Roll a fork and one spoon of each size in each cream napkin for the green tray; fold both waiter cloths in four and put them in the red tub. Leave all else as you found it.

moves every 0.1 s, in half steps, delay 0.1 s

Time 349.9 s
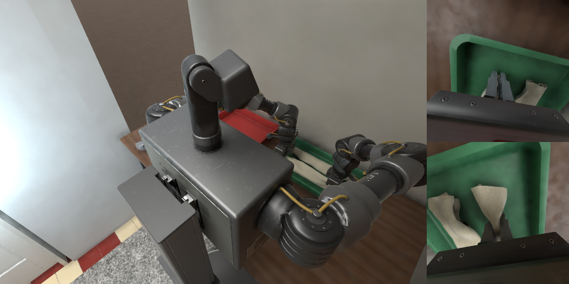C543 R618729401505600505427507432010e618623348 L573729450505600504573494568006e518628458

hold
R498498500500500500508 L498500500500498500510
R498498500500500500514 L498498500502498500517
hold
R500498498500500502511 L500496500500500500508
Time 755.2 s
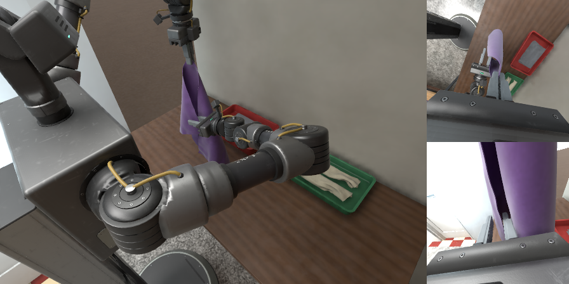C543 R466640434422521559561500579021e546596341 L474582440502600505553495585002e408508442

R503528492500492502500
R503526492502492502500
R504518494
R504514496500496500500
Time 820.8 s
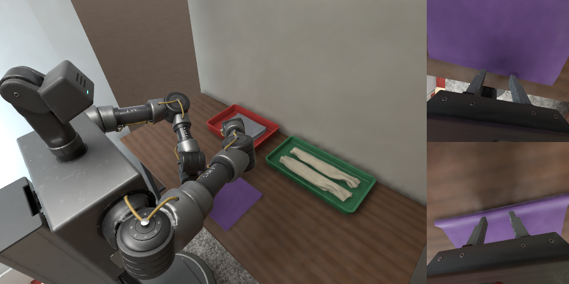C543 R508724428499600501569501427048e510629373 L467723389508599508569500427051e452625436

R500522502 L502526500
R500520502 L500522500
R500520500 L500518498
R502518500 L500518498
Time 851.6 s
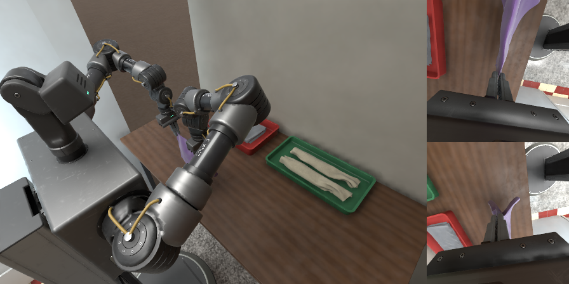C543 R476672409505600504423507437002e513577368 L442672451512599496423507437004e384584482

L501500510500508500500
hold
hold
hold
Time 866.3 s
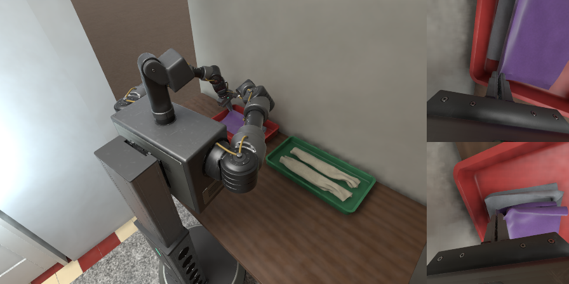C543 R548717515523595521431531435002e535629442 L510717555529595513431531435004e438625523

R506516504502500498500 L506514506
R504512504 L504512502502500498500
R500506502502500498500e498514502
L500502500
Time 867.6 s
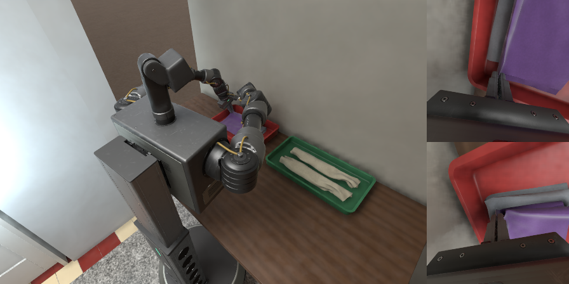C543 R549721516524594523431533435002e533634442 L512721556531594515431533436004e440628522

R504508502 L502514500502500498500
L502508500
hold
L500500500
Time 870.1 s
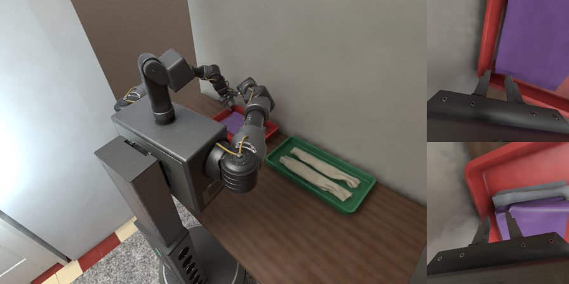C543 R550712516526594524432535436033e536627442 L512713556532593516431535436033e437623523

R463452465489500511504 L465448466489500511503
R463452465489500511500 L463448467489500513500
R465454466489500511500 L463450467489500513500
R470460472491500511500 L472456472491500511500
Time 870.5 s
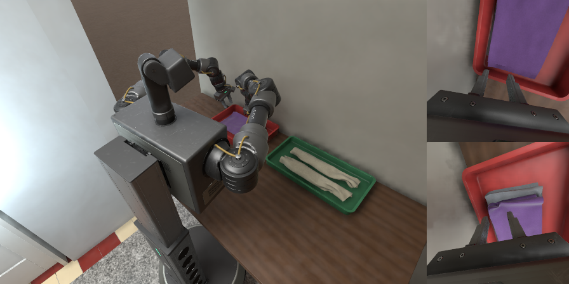C543 R543703510520596518430527434040e541619440 L506704550526596510430526434040e433615524

R478470480493500509500 L478468478492500507500
R487484487 L489482487
hold
L500500500
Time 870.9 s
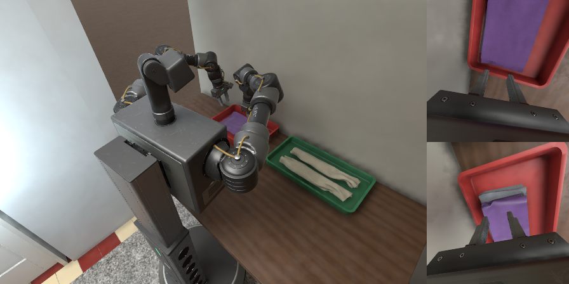C543 R539697506515598514429520433040e543614439 L501697546521597506428520433040e431610524

hold
hold
R497496490498500500510e502488498 L495494490500498502511
R494490478498498502520e517476491 L491490481500498504521
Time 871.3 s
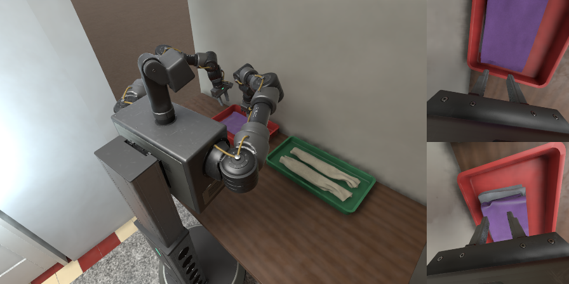C543 R539697506514598513428520433040e543614439 L501697546521598506428520433040e431610524

R491480459496496502500e535460479 L483480465498496506500
R488472441496494504521e548450470 L476474452499494508529
R482466427494494504500e548444466 L471466440501492510500
R482464421494494504510e545438463 L467466436501492510510
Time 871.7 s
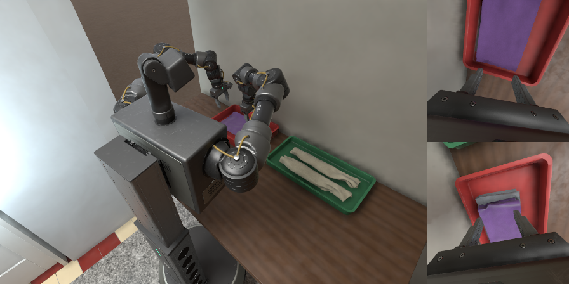C543 R537694499513598512430518431071e548608436 L498694541518598506429517431070e429607524

R480466419494494504500e541446463 L465464434499492510500
R480466419492492507506e541454463 L465468436499492510507
R480470419492492507500 L467470436499492510500e495466492
R486472421494492504507 L471474436499494508506e499454488
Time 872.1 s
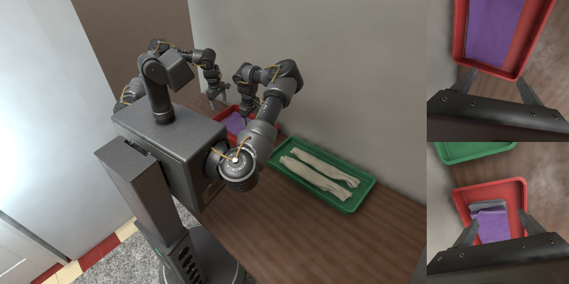C543 R533688484510599509432513428087e556598429 L492688529512599507432513427087e426601523

R488478417494490502500e537470461 L471478434496494506500e497458488
R492482414496490502506e529458460 L471482434496494506507
R492486414496488502500e529460458 L471486434496494504500
R492486414496488502507e533466457 L473488434496494504506
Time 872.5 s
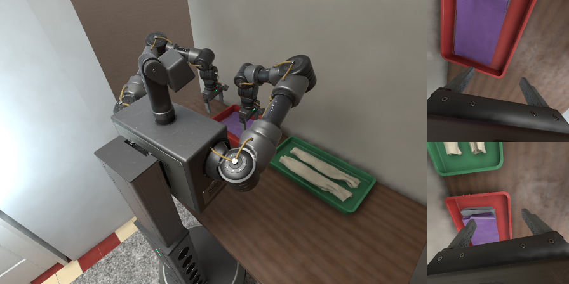C543 R531684469507600507436510423100e563592422 L487683517507600506435509425100e425594521

R493488412494488502500 L473488434496494502500
R493488412494488502503 L475488434496494502504
R496490414494488502500 L475488438498494502500
R494488424496490502500 L476490444498496502500
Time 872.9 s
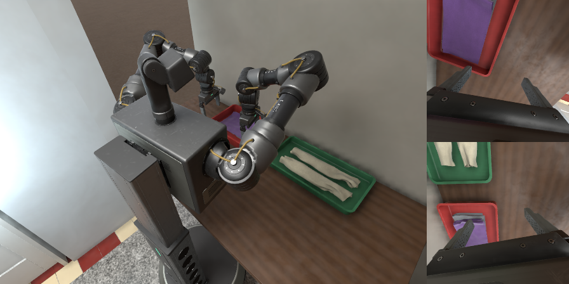C543 R530681453506600505442507419110e569586414 L481681504505600505438507422110e424591521

R495490438496492502500 L480492453498496502500
R495494458 L487494467
R496498478 L493496484498498502500
R499500492
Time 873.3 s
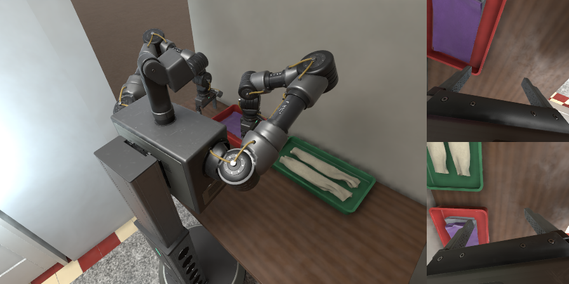C543 R529679441504600504447505416110e573584409 L478679495504600504440506420110e425590520

L500500500498500500500
R500500500500498500500
hold
hold
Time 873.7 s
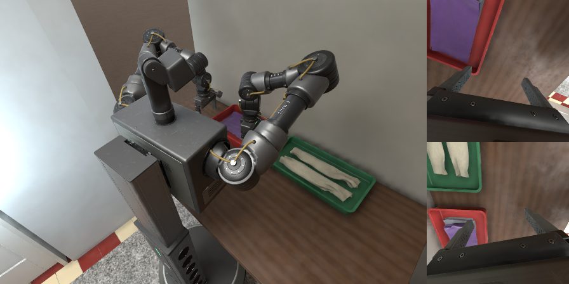C543 R529679440504600503447505415110e573584409 L477679495503600503440505420110e425590520

hold
hold
hold
hold
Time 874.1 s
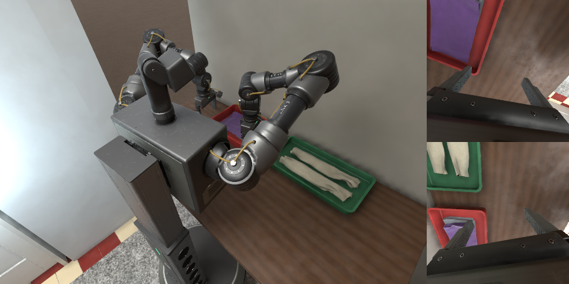C543 R529679440504600503448505415110e573584409 L477679495504600503440505420110e425590520

hold
hold
hold
hold
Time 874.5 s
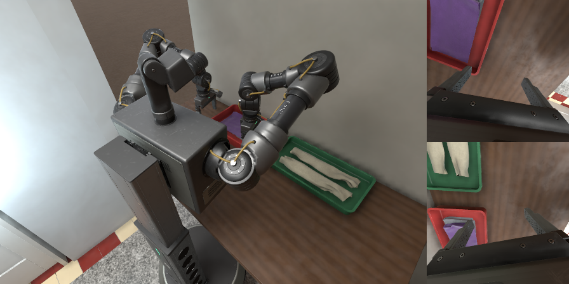C543 R529679440504600503448505415110e573584409 L477679495504600503440505420110e425590520

done
